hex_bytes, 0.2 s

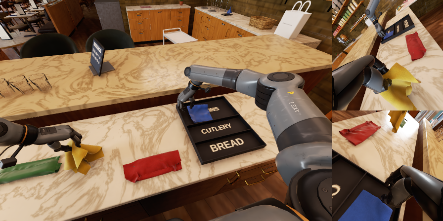R 129 557 563, 26 97 4, -95 26 -19, 22, tips 17 27 124, 25 66 125, 6 66 125, -14 66 121. L -369 480 260, 1 100 2, -74 2 -67, 0, tips 18 -43 121, 24 -57 124, 6 -58 124, -13 -54 121. Base. Head -14 46. Camera 644, 0 72 70, 100 0 0

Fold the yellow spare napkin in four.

8078047EE7F48037FEC44800800800800800800800800800800800800800800800800800800FFF800800800800800800800800800800800800800800800800800
